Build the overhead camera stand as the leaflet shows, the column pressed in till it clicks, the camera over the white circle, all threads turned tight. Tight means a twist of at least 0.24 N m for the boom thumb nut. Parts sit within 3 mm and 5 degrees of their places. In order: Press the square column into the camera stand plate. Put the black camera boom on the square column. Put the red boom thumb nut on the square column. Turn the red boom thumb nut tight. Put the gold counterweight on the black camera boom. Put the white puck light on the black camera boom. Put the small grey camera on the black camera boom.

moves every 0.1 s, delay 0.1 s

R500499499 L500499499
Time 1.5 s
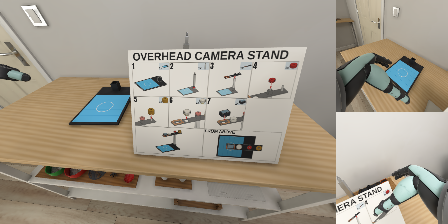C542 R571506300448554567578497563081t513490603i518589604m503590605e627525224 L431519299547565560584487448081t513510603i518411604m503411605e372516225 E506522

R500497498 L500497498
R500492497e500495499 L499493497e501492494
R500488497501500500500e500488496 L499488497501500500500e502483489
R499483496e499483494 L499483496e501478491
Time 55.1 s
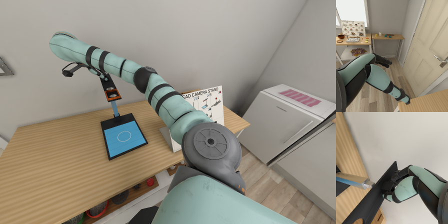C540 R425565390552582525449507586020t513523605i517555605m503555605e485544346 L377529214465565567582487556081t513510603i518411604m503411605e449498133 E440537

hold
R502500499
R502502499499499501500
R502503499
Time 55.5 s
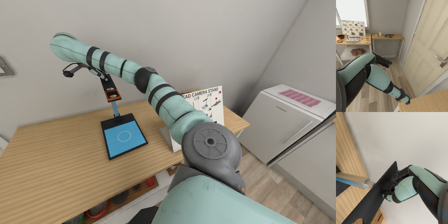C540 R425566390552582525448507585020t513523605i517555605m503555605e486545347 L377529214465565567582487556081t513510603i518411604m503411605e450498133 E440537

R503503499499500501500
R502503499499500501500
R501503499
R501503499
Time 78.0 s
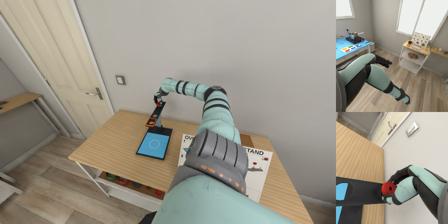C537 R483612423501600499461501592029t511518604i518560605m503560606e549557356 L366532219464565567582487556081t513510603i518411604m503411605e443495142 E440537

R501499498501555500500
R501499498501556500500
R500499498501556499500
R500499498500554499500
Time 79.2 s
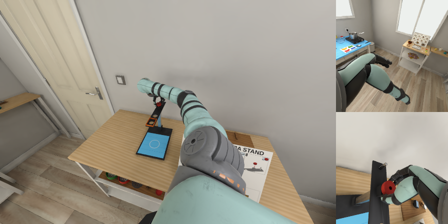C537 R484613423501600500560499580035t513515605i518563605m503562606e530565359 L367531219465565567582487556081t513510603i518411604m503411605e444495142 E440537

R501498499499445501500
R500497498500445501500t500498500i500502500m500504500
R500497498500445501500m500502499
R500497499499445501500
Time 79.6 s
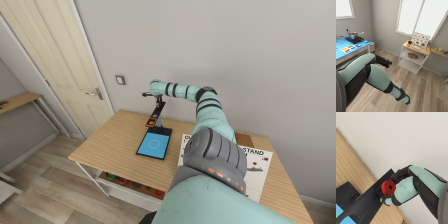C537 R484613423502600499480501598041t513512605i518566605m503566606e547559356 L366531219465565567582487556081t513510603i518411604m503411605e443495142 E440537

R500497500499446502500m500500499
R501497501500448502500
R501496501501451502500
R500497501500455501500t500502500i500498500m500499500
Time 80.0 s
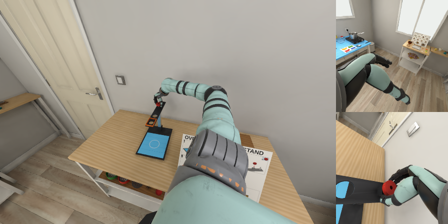C537 R484613423502600500422501562041t513512605i518566605m503566605e549563355 L366531219465565567582487556081t513510603i518411604m503411605e443495142 E440537

R499499499500469501500t500505500i500495500m500495500
Rt500506500i500495500
R500497499500513499500t500505500i500495500m500495500
R501497498500534499500t500505500i500495500m500495500
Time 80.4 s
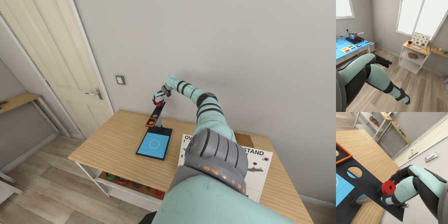C537 R484613423501600499408501539032t513516605i518561606m503561605e546566355 L366532219465565567582487556081t513510603i518411604m503411605e444495141 E440537

R501497497500545500500t500500499i500499500m500495500
R501498497500549500500t501503499i499498499m501500500
R500499497500552500500t501507499i499494499m501498499
R500499499501554500500t501512498i499491498m500496498
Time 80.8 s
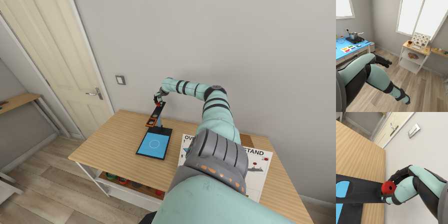C537 R483613423501600498457502590031t513519604i518562606m504562606e549557356 L366531219464565567582487556081t513510603i518411604m503411605e443495142 E440537

R501498500502555500500t501512498i499490498m500494498
R501498499501555500500
R501498499501555499500
R502497499501555498500
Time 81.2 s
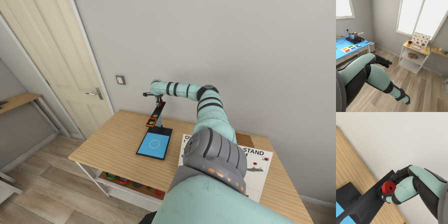C537 R484613423499600499529501596029t513519604i518561605m503561605e537562359 L366532219465565567582487556081t513510603i518411604m503411605e444495142 E440537

R501497498501552498500
R501498498500547499500
R501497497500531499500
R501497497501512498500
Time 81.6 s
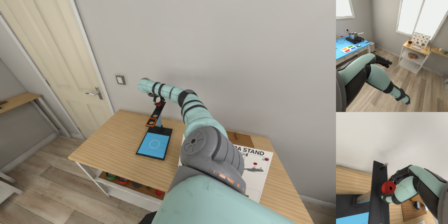C537 R484613423499600499586501552029t513519605i518560605m503560605e518566359 L367532219465565567582487556081t513510603i518411604m503411605e444495141 E440537

hold
Rt499513497m500497499
R501497497500500500500t499511497i499492498
Rt500505499i500497499m500499500
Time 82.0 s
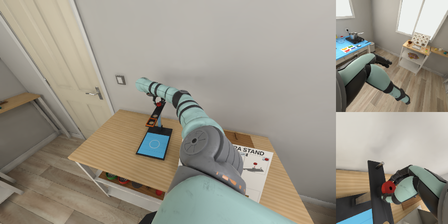C537 R484613423501600500588499547029t513519605i518560605m503560605e516566359 L367531219465565567582487556081t513510603i518411604m503411605e444495141 E440537

R501497497500500500500t500499500i500501500m501500500
R501497497500487500500t500499500m500501500
R501497498500468500500t500498500i500501500m500502500
R502497498500455501500t500498500i500502500m500502500
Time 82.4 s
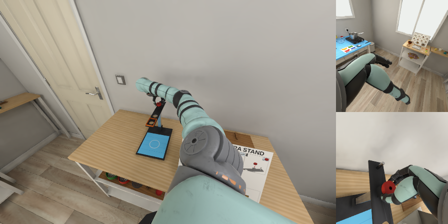C537 R484613423501600500581499559032t514517605i518562605m503562605e524566359 L367532219465565567582487556081t513510603i518411604m503411605e444495141 E440537

R502498498500449501500t500496500i500504500m500504500
R501498499500446500500m500503500
R500498499499445500500
R499498499499444501500t499499500
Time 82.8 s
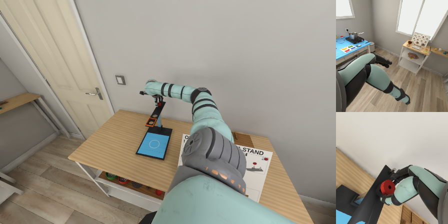C537 R484613423501600499506500600040t514513605i518566605m503565605e543560357 L366531219465565567582487556081t513510603i518411604m503411605e443495142 E440537

R499497499499444501500
R500496499500445501500
R501496500501447502500i499500500
R501497501501450502500
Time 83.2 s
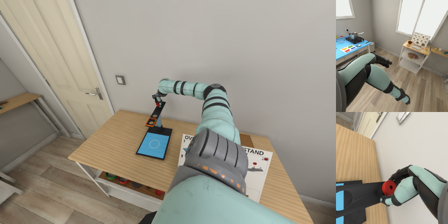C537 R484612423502600499431502572041t513513605i518566605m503565605e550559355 L366532219465565567582487556081t513510603i518411604m503411605e443495142 E440537

R501498501500453501500t500501500i500499500m500499500
R499498499500466501500t500505500i500495500m500495500
R498498498500484501500
R499498499500508500500t500505500i500495500m500495500
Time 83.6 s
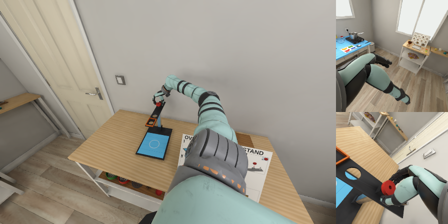C537 R483612423500600500405500530036t513515605i518563605m503563605e543567356 L366531219465565567582488556081t513510603i518411604m503411605e443495142 E440537

R501497498500530500500t500505500i500495500m500495500
R501497497500543500500t499500500i500499500m500495500
R501498497500549500500t500502499i500497499m500499499
R501499497500552500500t501507499i499494499m500498499
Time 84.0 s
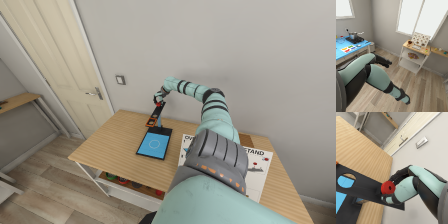C537 R483612423501600499437501578032t512517605i518562606m503561606e550557355 L366531219464565567582487556081t513510603i518411604m503411605e443495142 E440537

R500499498501554500500t501512498i499491498m500495498
R501498499501555500500t501511498i499490498
R501497499501555500500
R501497499501555499500
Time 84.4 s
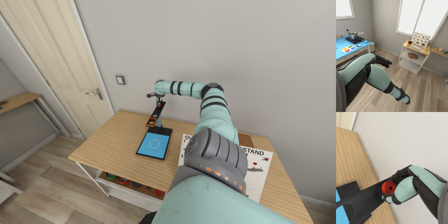C537 R484613423499600499514501599029t513519604i518561605m503561605e542559358 L366532219465565567582487556081t513510603i518411604m503411605e444495142 E440537

R501498499501555499500
R501497498501553498500
R501497498500548498500
R500497498500535499500t500506499i500496499m500498500
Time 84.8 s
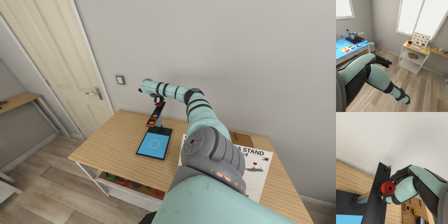C537 R484612423500600500575501566029t513518604i518561605m503559605e522565359 L367532219464565567582487556081t513510603i518411604m503411605e444495142 E440537

R500497497501518499500t500501500i500501500m500501500
R501498497501495499500t501499500i500501500m500501500
R502498498500472499500t501498500i500502500m500502500
R502498498500458500500t500498500i500502500m500502500
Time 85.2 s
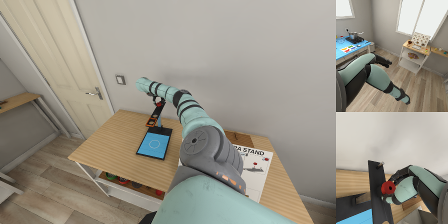C537 R484613423500600500582500557032t513517605i518562605m503561605e523566359 L367532219465565567582487556081t513510603i518411604m503411605e444495141 E440537

R501498498500450501500t500497500i500503500m500503500
R501498499499446501500t500496500m500503500
R500498499500444500500t500497500m500503500e543479492
R499497499500444501500
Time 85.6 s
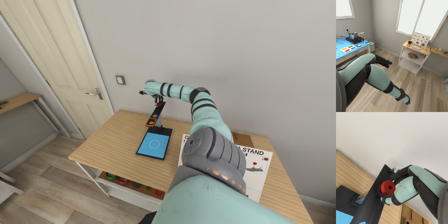C537 R484613423501600500510500600039t513513605i518565605m503565606e542560358 L366532219465565567582487556081t513510603i518411604m503411605e443495142 E440537

R500497498499445501500t499500500
R501498498499446501500
R500496500500447502500m501500500
R500496502501449502500
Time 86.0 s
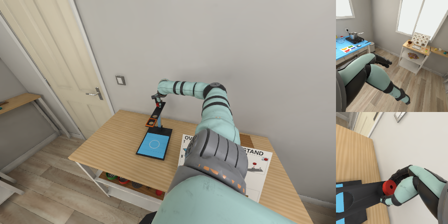C537 R484613423502600499441502581040t513513605i518566605m503566606e550557355 L366532219465565567582487556081t513510603i518411604m503411605e443495142 E440537

R501497501500452501500
R500498500500463501500t500506500i500495500m500494500
R499499499500481501500
R500498498500502500500i500495500m500494500
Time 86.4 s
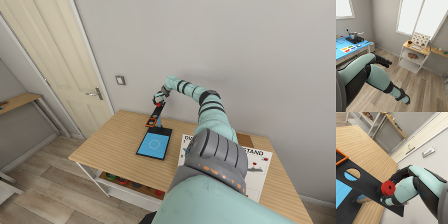C537 R484613423500600500405501530033t512516605i518563606m504562606e543566356 L366532219465565567582488556081t513510603i518411604m503411605e443495142 E440537

R500497498500525500500t500505500i499500500m500499500
R501497497500541500500t501504499i499497499m500499499
R501498497500549500500t502509498i499494499m500498499
R500499497500551500500t502512497i500491498m500495498
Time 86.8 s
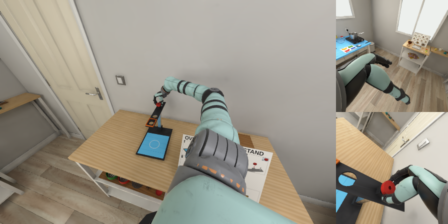C537 R484613423501600499427502568031t512518605i518562605m504561606e550557355 L366532219465565567582487556081t513510603i518411604m503411605e443495142 E440537

R499498498501553500500t502510498
R499498499501555500500i500490498
R499497499501555500500
R500497499501555499500
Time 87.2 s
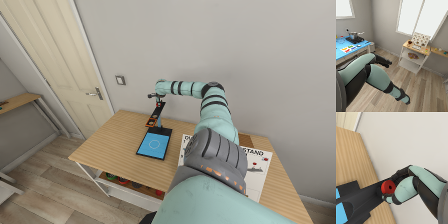C537 R484613423499600499510501599029t512519604i518561605m503560605e543558358 L366532219464565567582488556081t513510603i518411604m503411605e443495142 E440537

R500498499501555499500i499492499
R500498498501553498500
R500497498500549498500
R500497498500539498500
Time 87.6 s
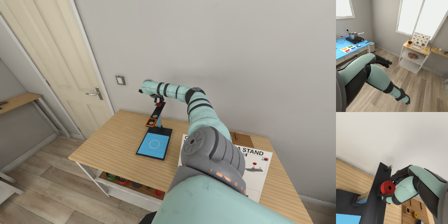C537 R484613423499600500573501569029t513518604i518561605m503559605e522565360 L366532219464565567582487556081t513510603i518411604m503411605e443495142 E440537

R500497498500520499500
hold
R501497498501501499500t502510498i500494498m500498499
Rt502508499i500495499m500498500
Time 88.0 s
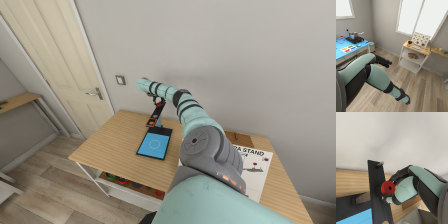C537 R484613423500600500588500547029t512518604i518561605m503560605e516565359 L367532219465565567582487556081t513510603i518411604m503411605e444495142 E440537

hold
hold
hold
hold
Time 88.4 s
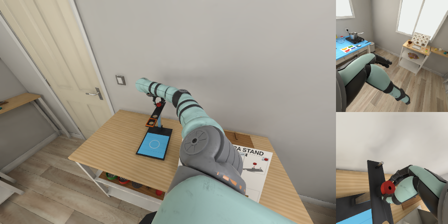C537 R484613423501600500588499547030t512518605i518561605m503560605e516565359 L366532219465565567582487556081t513510603i518411604m503411605e443495142 E440537

R501497499
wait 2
Rt501505499i500497499m500499499
R500497499500498500500t500501500i500499500m500499500
R500497499500482500500t500499500i500501500m500501500
R501498499500464500500t500498500i500502500m500502500
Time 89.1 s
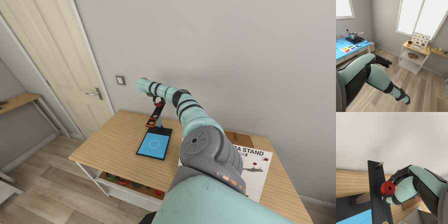C537 R484613423501600500578499563032t512517605i518562606m503561606e520565360 L367532219465565567582487556081t513510603i518411604m503411605e444495142 E440537

R502498498500453501500t500498500i500502500m500502500
R502498498499448501500t500497500i500503500m500503500
R501498498499446500500t500496500i500503500m500504500
R500498498500445501500t500497500
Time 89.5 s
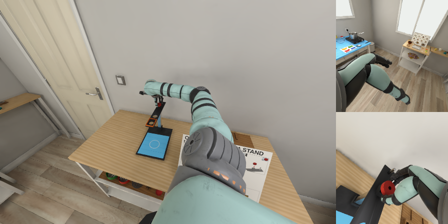C537 R484613423501600500520500598038t512514605i518565606m503564606e540560358 L366532219465565567582487556081t513510603i518411604m503411605e443495142 E440537

R500498499499444501500
R500497499499445501500
R500497499500447502500t501500500
R501497500500448502500
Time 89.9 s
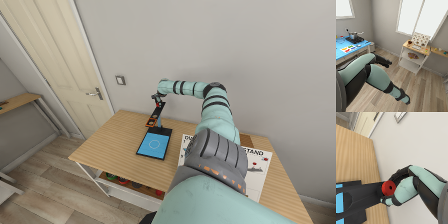C537 R483613423502600499441502581041t512512605i518566605m503566605e550556355 L366532219465565567582487556081t513510603i518411604m503411605e443495142 E440537

R501497501500451501500
R500498501500456501500t500503500i499497500m500497500
R499499499500471501500t500505500i499495500m500494500
R499499498500491501500t500505500i500495500
